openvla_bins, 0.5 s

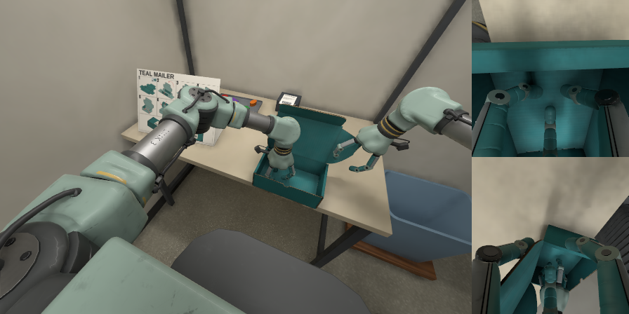R 380 6 615, -22 52 82, -62 58 -53, 52, tips 0 -35 146, 29 17 146, -29 17 147. L 168 73 731, 6 66 75, -7 -75 66, 31, tips 0 25 144, 19 -10 142, -21 -12 143. Base. Camera 596, 0 -69 -73

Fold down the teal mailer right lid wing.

103 139 118 153 161 167 93 128 128 128 128 128 128 128 128 128 128 128 128 128 128 128 83 128 128 128 128 128 128 128 128 128 128 128 128
